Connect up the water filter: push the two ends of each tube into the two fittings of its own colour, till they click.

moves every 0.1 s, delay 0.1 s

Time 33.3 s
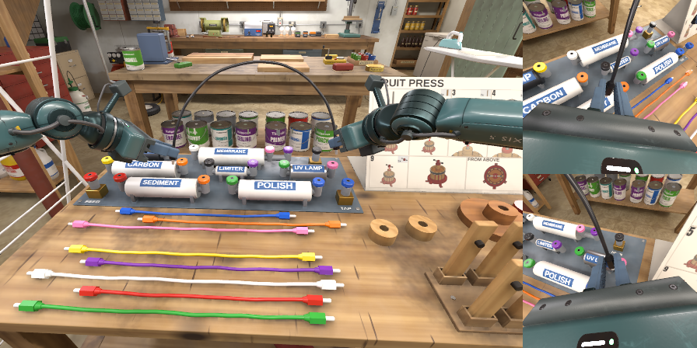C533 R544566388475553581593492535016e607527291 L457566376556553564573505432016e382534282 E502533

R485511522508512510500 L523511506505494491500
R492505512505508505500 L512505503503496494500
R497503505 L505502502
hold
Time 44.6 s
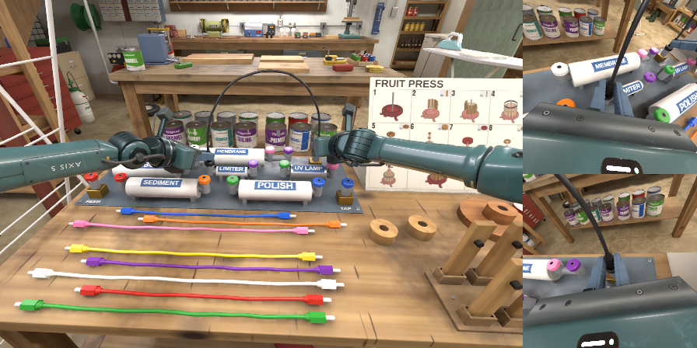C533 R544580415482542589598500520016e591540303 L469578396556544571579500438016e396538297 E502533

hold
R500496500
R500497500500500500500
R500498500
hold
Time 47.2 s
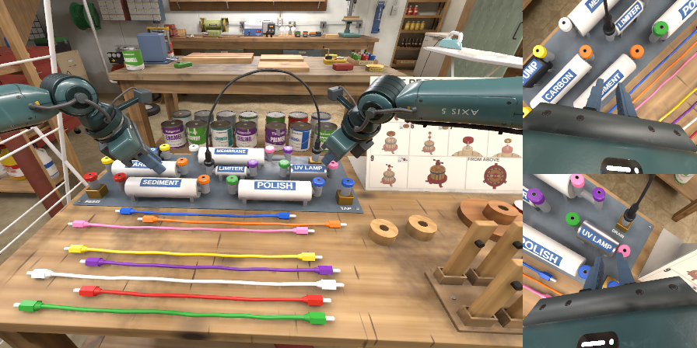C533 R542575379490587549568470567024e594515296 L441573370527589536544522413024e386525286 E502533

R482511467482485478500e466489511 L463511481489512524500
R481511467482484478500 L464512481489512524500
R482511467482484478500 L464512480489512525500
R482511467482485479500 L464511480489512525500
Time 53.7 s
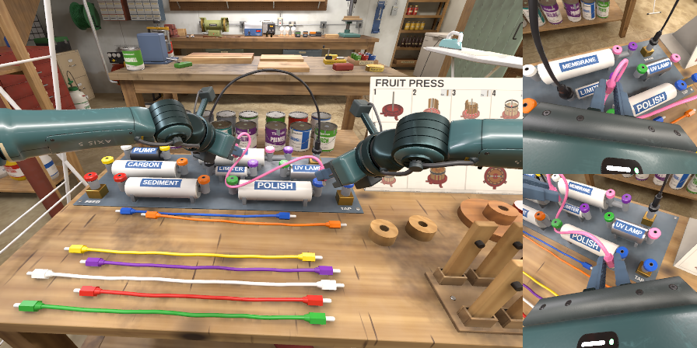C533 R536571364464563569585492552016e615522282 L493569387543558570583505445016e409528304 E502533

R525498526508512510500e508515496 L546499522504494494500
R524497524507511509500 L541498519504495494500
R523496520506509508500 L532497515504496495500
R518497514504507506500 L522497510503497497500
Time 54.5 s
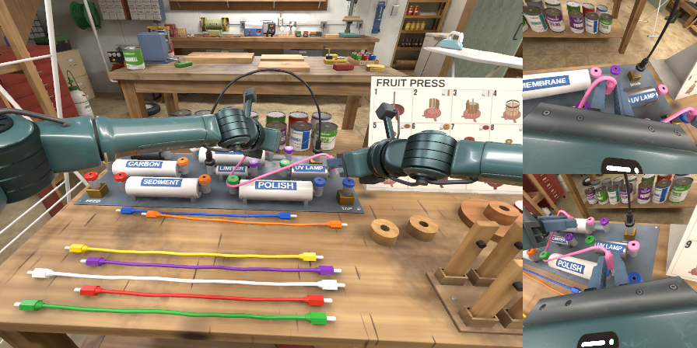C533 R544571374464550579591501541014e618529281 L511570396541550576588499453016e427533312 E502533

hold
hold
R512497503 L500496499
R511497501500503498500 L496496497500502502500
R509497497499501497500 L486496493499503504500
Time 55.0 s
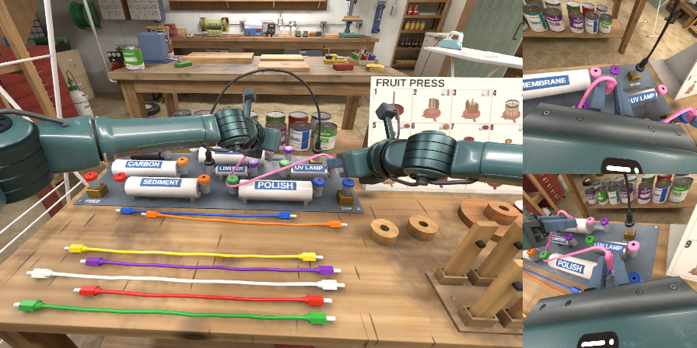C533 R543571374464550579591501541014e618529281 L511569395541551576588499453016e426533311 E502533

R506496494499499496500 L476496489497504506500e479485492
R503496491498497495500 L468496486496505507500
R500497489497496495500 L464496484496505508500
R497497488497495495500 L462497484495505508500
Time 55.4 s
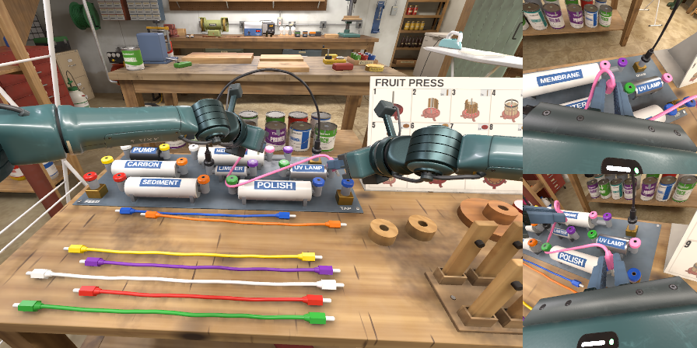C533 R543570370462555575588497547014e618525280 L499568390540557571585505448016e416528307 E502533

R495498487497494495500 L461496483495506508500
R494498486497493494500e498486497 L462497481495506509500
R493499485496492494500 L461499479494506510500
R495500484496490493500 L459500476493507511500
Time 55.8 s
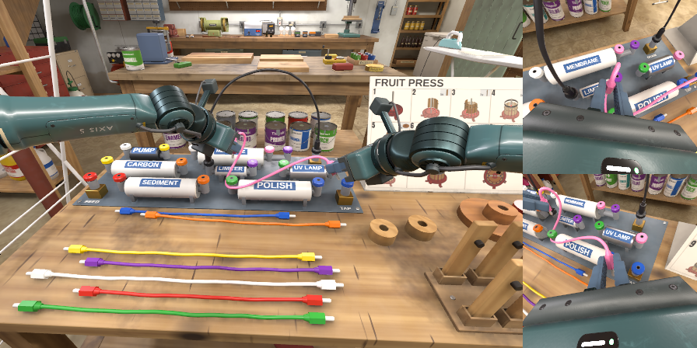C533 R540569365460561568583492556014e617520279 L483567383538567564580512441016e404524300 E502533

R498503483495488492500 L458502473491509513500e475493480
R500503483494487492500 L458503471490510515500e478492480
R501503483494487491500 L458503470490510515500e480494481
R501503483494487491500 L457503469490510516500e481495481
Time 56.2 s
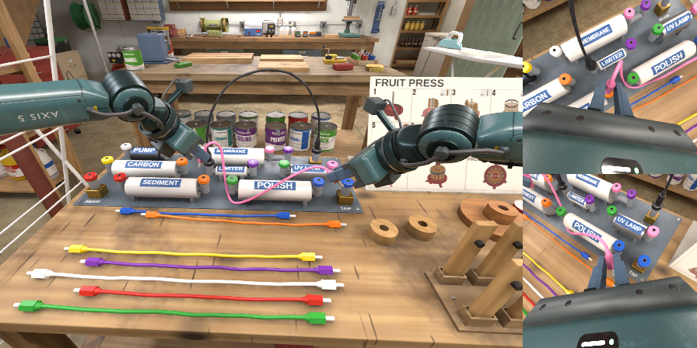C533 R540571357457571555570488570014e617518277 L465568372530581551568519429016e394522292 E502533

R500503482494486491500 L457503469490510516500e483496482
R500506482494485491500 L458506470490511517500e486497484
R501510482494485490500 L457509471489512519500
R502515482493484489500 L457514472487514521500
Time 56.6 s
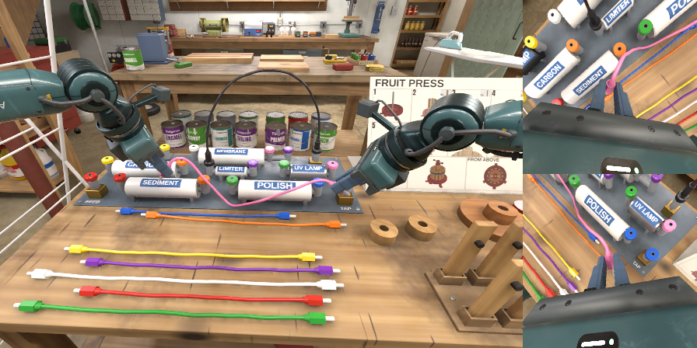C533 R540573350457581539552487584014e617518277 L447570360515592536550524417016e387521285 E502533

R502519483492482489500 L457517474486515523500
R502522483492481488500 L457520475485515524500
R503523484492482488500 L459521477486515524500
R503523487493485490500 L466523482487514523500e506497506
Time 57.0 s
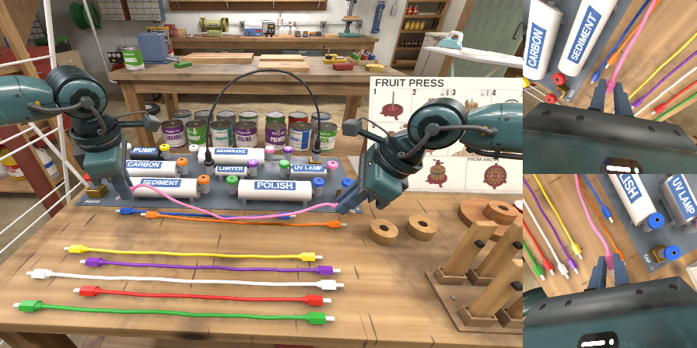C533 R541582343464591519527490596014e614520281 L430578350488598516523519405016e386521284 E502533

R503525491494488492500 L473525487487514523500
R502527494496491494500 L480526492488513522500
R502526497497493495500e492503509 L485526496489512519500
R502521498498495496500e493503508 L489522498491510516500
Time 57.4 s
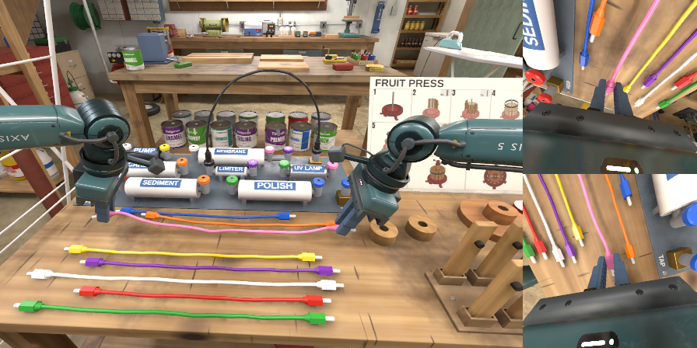C533 R541593340471595508512495599014e611522286 L421589346461592505500506400016e392521290 E502533

R502515499499496497500e495503506 L492516498493507512500
R503509500 L495508499497504507500
L496504500
hold
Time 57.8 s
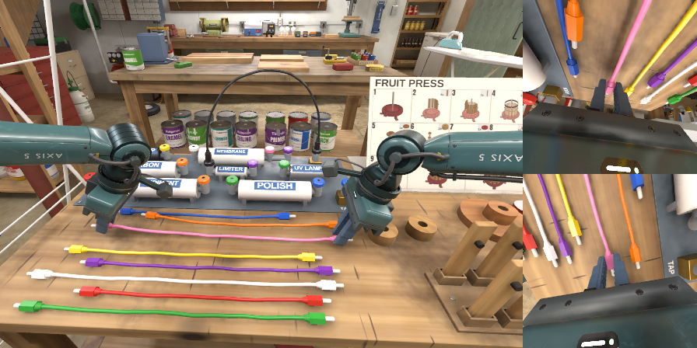C533 R541597339472596506507496600014e609523288 L419594345451587503492499400016e396522293 E502533

hold
L497500500500499501500
hold
hold
R504500501500501498510
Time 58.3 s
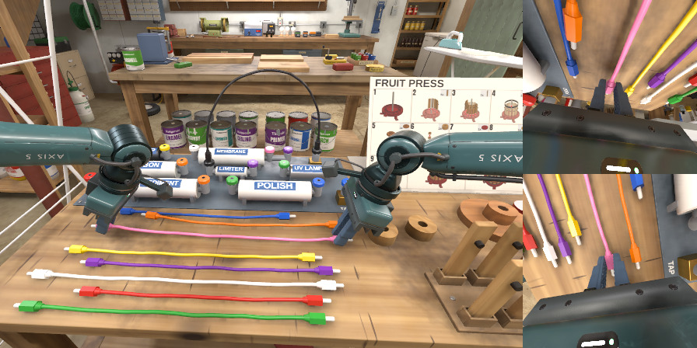C533 R541597339472596506507496600014e610523288 L419594345451587502493498400016e396522294 E502533

hold
hold
R500499500500500500500
R500498500500500499500
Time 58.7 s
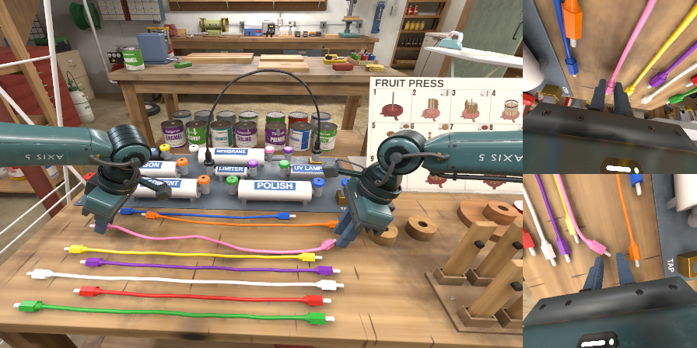C533 R542597340473596506508496600024e609523288 L418594345450587502493499400016e396522294 E502533

R500495500500500497500
R500489500499500492500
R500484500498500486500
R500484500498500481500
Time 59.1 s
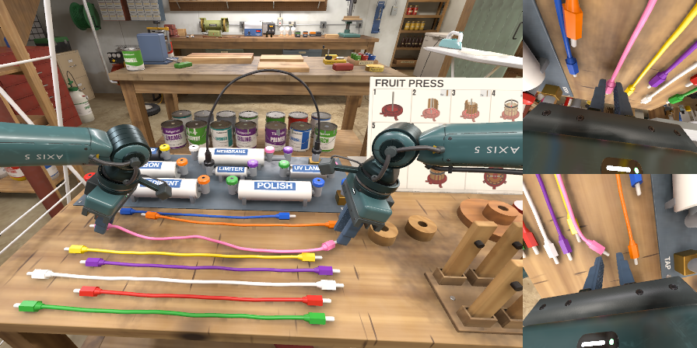C533 R542593340484599504508497600024e605519290 L418594345450587502493499400016e395522294 E502533

R499489500498499477500
R499493500497499474500
R499495500497500473500
R499496500497500474500
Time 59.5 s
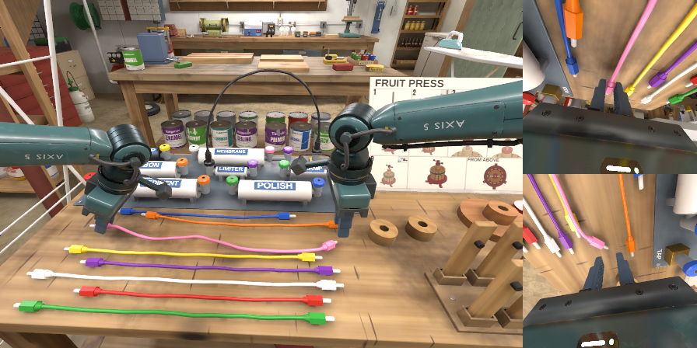C533 R542589340519598500506498600024e588511297 L418594345450587502493499400016e396522294 E502533

R499495500497500474500e448491513
R499495500498500478500
R499496500499500485500
R500499500499500493500
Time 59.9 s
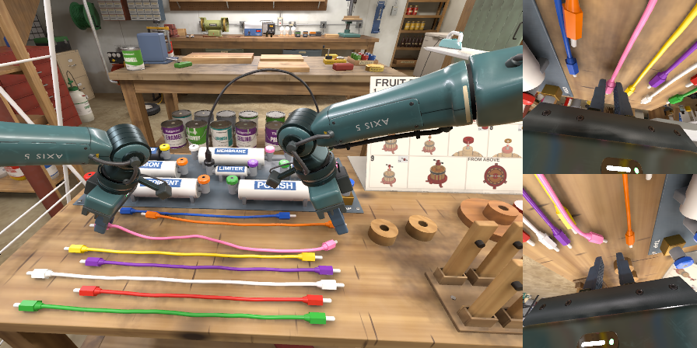C533 R541587340548588497506500600024e571508301 L418594345451587502493499400016e396522293 E502533

hold
hold
hold
R499500499500496500500
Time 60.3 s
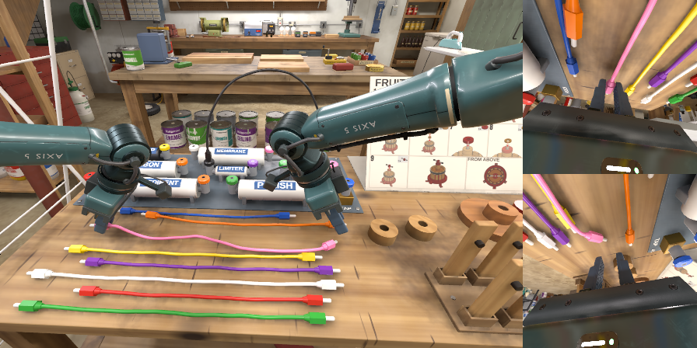C533 R541587340550587497506500600024e569509302 L418594346450587502493499400016e395522293 E502533

R497500498500490500500
R495500496500482500500
R493500494500474500500
R492500493500470500500
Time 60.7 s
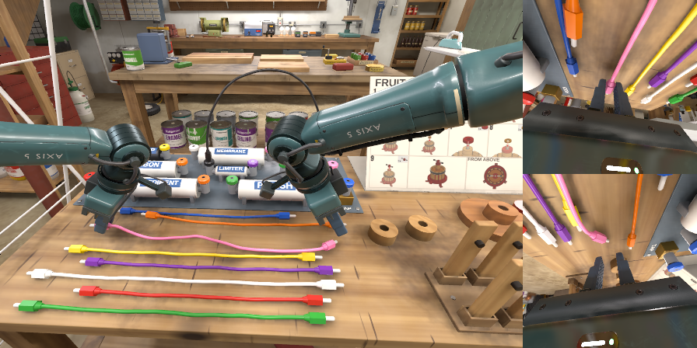C533 R539587338549586509482500598024e571506300 L418594345450587502493499400016e395522293 E502533

R492500494500469500500
R492500495500473501500
R493500495500478501500e507492494
R496500497500487500500
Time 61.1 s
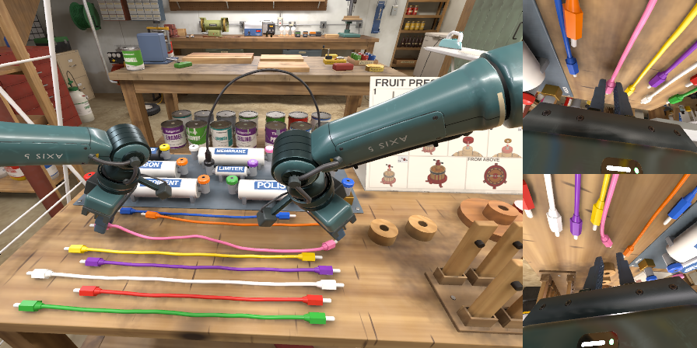C533 R536587336542587527446500584024e574503298 L418594345450587502493499400016e395522293 E502533

L500500500
R500500500500499500500
hold
hold
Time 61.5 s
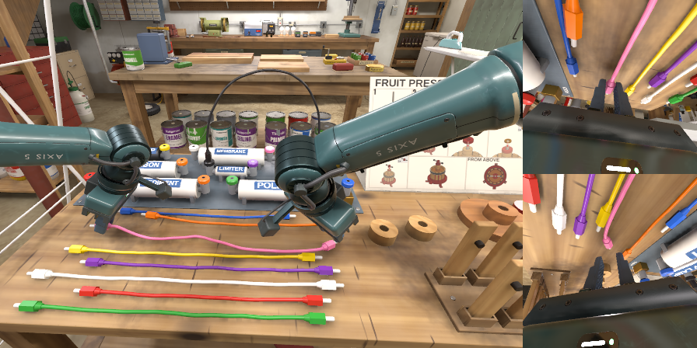C533 R536587335540587530441500581024e575503297 L418594345450587502493499400016e395522294 E502533

hold
R500504500496500505500
R500509500492500510500
R500516500490499514500
R500520500490499514500
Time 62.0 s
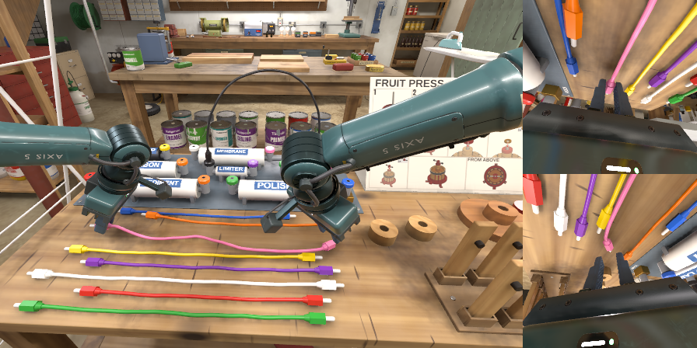C533 R536590335532592523441500581024e581507297 L418594345450587502493499400016e395522294 E502533

R500520500494499509500
R500517500
R499511500
hold
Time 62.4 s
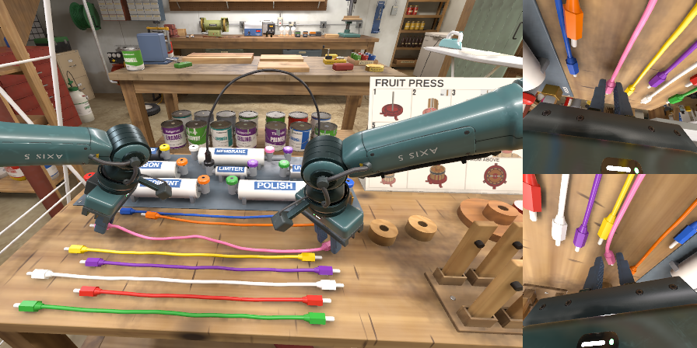C533 R536597335522596516440500580024e585512299 L418594345450587502493499400016e396522293 E502533

R500501500
hold
hold
R500500500499500500476
hold
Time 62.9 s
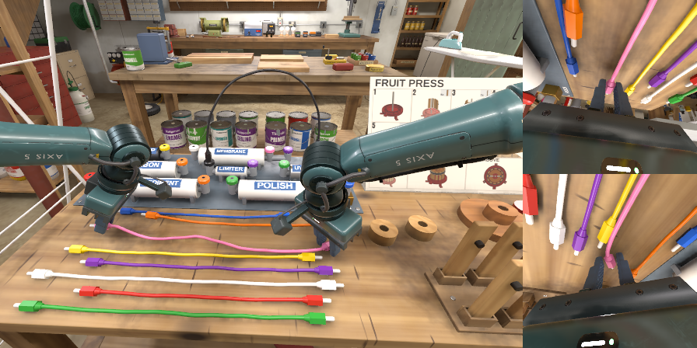C533 R536598335522596517440500580024e585512299 L418594345450587502493499400016e395522293 E502533

hold
hold
R500498500500500501500 L500498500500500499500
R500495500 L500495500500500497500
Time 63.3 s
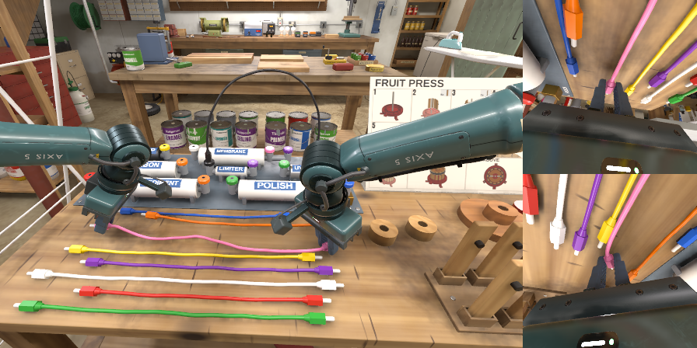C533 R536598335522596516440501580015e585512299 L418594345451587502493499400016e395522293 E502533

R500487500498500503500 L501488500500500490500
R499477500496500506500 L502478500499500482500
R499468501495502509500 L504469501500499475500
R499466502495504511500 L508466504502496473500
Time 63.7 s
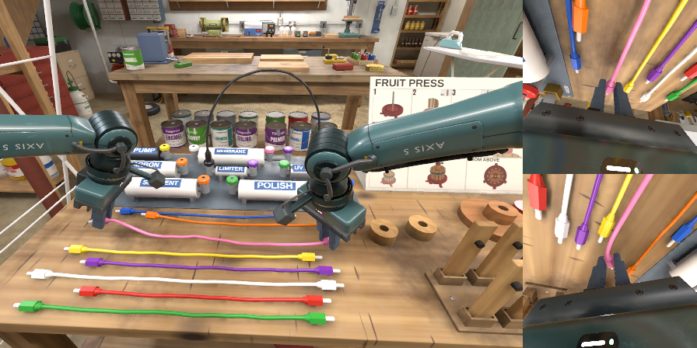C533 R535591335516598512440499580015e590510296 L419587346467594501493499400016e388521286 E502533

R500469504497509513500e519495486 L513469509505492473500
R501474507501515516500 L520473514508487476500
R501479510503520517500 L526477518510483478500e495499493
R502481511504523518500 L529478520512481479500
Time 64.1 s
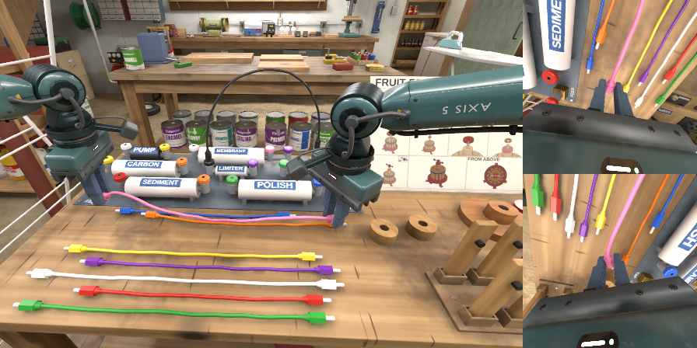C533 R536578337497599510455490589015e599509290 L426574350503600508508508401016e384522281 E502533

R501482512505523518500 L530480521512480479500
R501481511506523519500 L532482521512479479500
R502482511505523518500 L536485521512479479500
R503483512505523518500 L542490521513480480500
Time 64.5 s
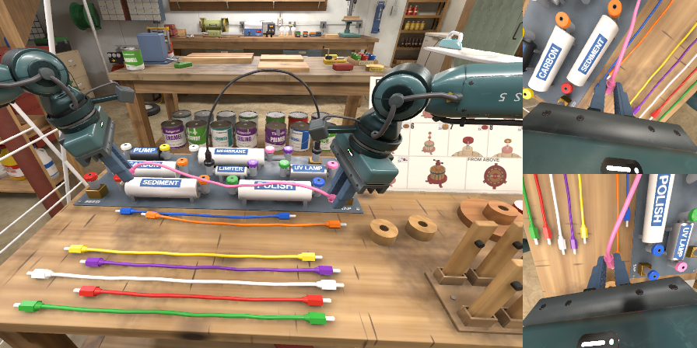C533 R536571342476595522491476597015e608511283 L439566358527592529540516410016e382523279 E502533

R503486512505523518500 L546493522513479480500
R503489512505523519500e516504483 L549496521513479479500e506498508
R503493512505523519500 L550496521513480480500
R504496511505523518500 L548497521512482482500
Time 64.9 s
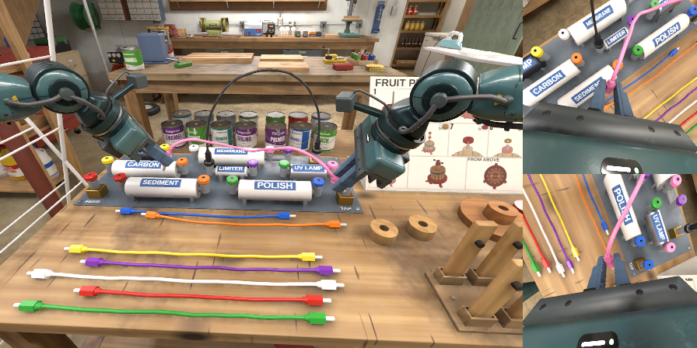C533 R537565347462584538530472591015e615513276 L458563366541574554569514429016e385523283 E502533

R504497511505523518500 L549499522510485484500
R504497511505523518500 L546503523507489489500
R505497512505523518500 L545506526505493493500
R505498513505522518500 L543507527503495495500
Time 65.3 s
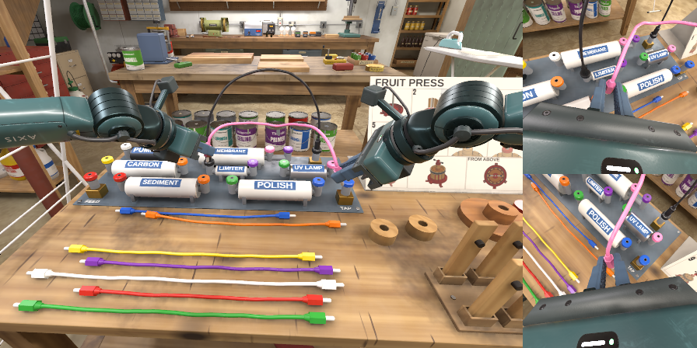C533 R539564352458570558565478573015e619515272 L478563375542558569583506445016e396523295 E502533

R506501517504521517500 L543508528502496496500e540507530
R507504524504519515500 L543508528502497497500e542507527
R510509532503516512500 L543508528503497498500e545509525
R511512538503513510500 L541508526503496498500e544512521
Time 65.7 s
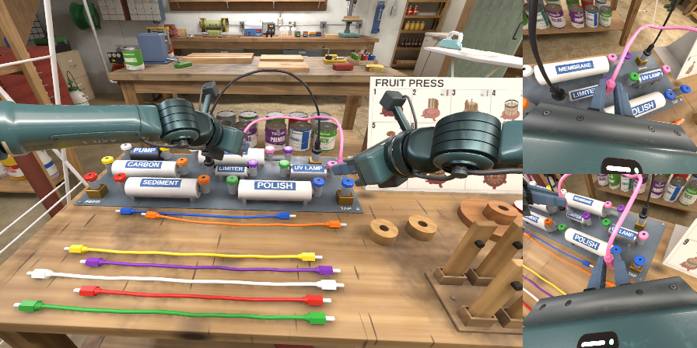C533 R542565360463556574586492550015e620521275 L497566387542554573586502449016e414526306 E502533

R510513537502510508500 L536507523502497498500e540513517
R508510529502507506500 L527505518502498498500e531509511
R505506519502504503500 L517503512
R503503509501502501500 L508502506501499500500
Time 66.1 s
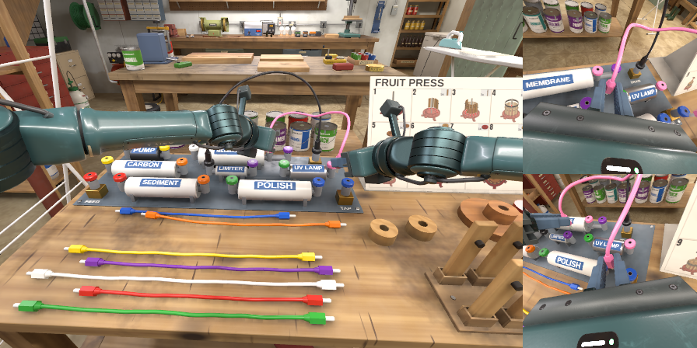C533 R546570374467550580592500538015e617527280 L511569395542550576588500452016e427530311 E502533

L502500502500499500500
hold
hold
L499500500
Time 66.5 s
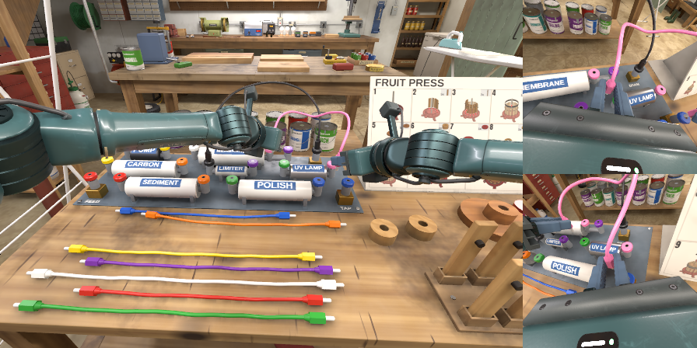C533 R546570375468550580593500537015e617527281 L512569396541550576588500453016e428530311 E502533

hold
hold
hold
hold
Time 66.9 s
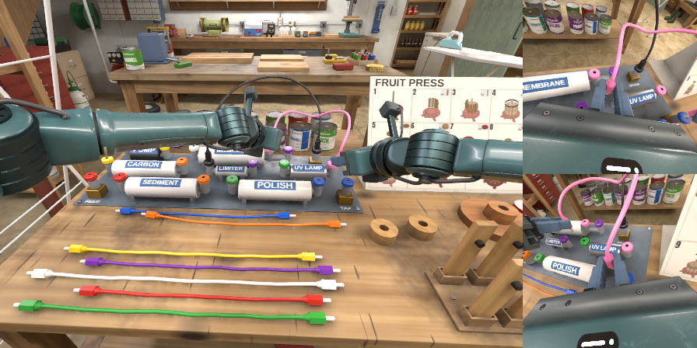C533 R546570375468550580593500538015e617527281 L512569396541550576588500453016e428530311 E502533

hold
hold
hold
R501500505 L500500505
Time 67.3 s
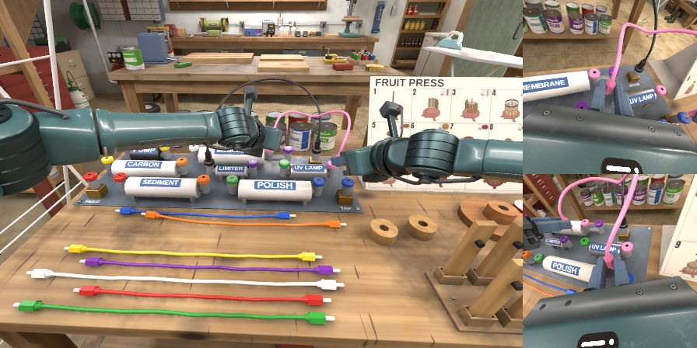C533 R546570375468550580593500538015e617527281 L512569396541550576588500453016e428530311 E502533

R503500511 L500501510
R504502521e491495509 L500503520
R506503530500501500500e486495514 L499504529
R506503534e483497517 L499505532
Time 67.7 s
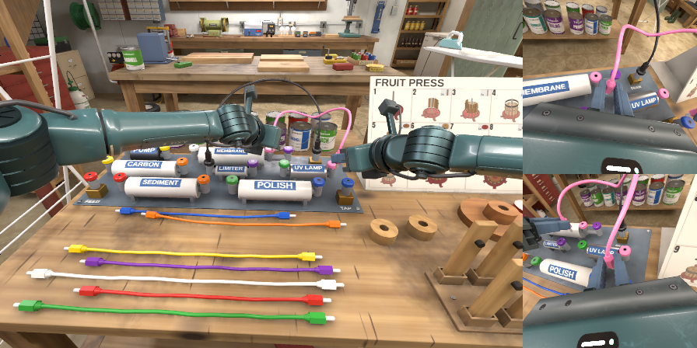C533 R547571382468550580593500538015e614526285 L512570402541550576588500453016e433532313 E502533

R506504532e484498515 L499505530
R505504523501500500500e487499512 L499505522
R503504515 L499505514
R502503507 L499503506
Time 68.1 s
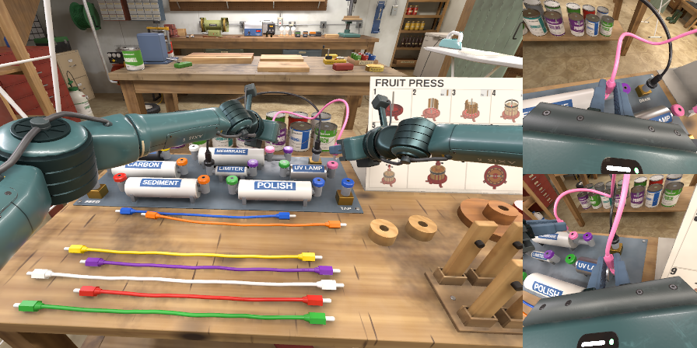C533 R550573393468550581593500537015e608525290 L511572413541550576588500453016e441537314 E502533

L500501502
hold
hold
hold
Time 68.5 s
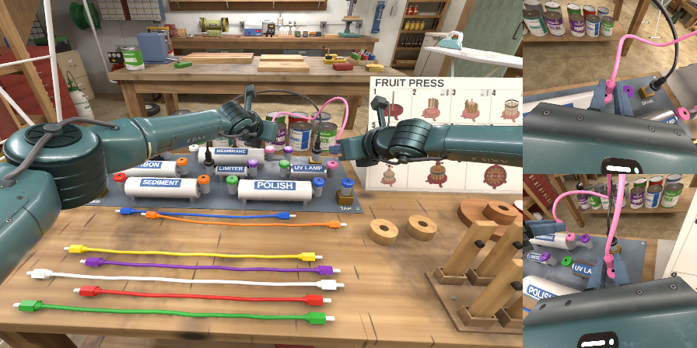C533 R550573394468549581593500537015e608525290 L511572414541550576588500453016e442537314 E502533

R500504499 L500503500
R500507499 L499506500
R500508500 L500508501
R499506501 L501508501
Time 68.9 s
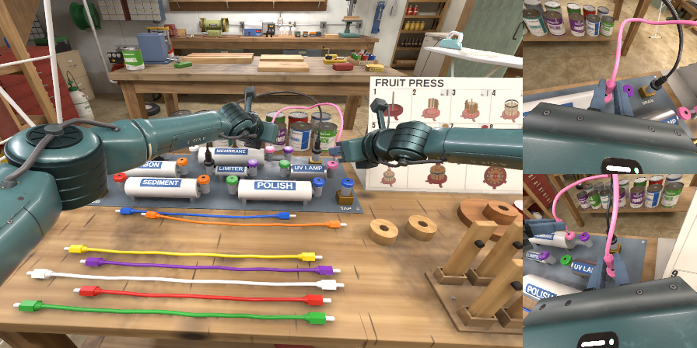C533 R550575394468550581593500537015e608527290 L511574414541550576588500453016e442538314 E502533

R499506501 L501507501
R500507501499500500500 L501508501499501500500
hold
R500503500
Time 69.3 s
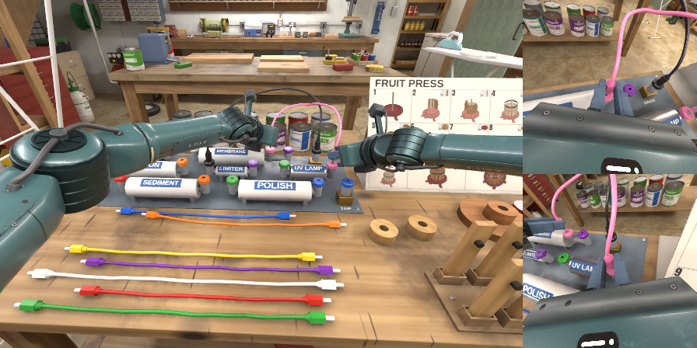C533 R550577394468550581593500537015e608529291 L511575415541550576588500452016e442539314 E502533

hold
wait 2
L501509501
hold
L500512500498500501500
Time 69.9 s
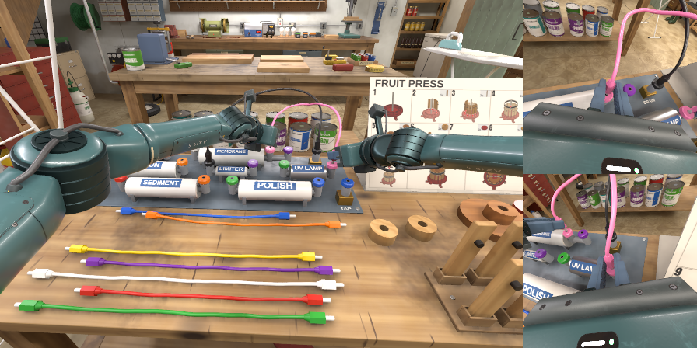C533 R550577394468550581593500537015e608529291 L511575415541550576588500452016e442539314 E502533

L500515500497500501500
L501515500497500501500
L501509499
L501508499498500501500
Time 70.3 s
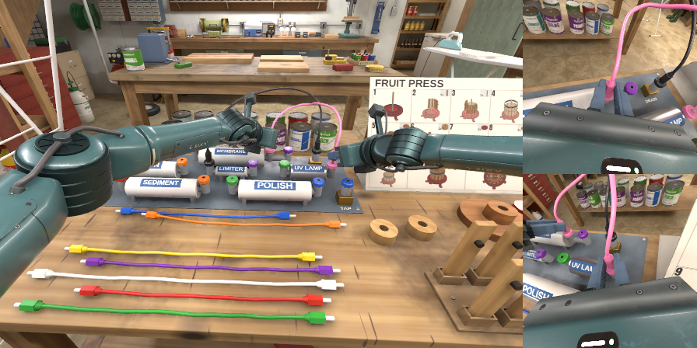C533 R550577394468550581593500537015e608529291 L511577415541551576588500453016e443540314 E502533

hold
hold
R501510500498500499500 L500510500
R502517500497500499500 L500514500
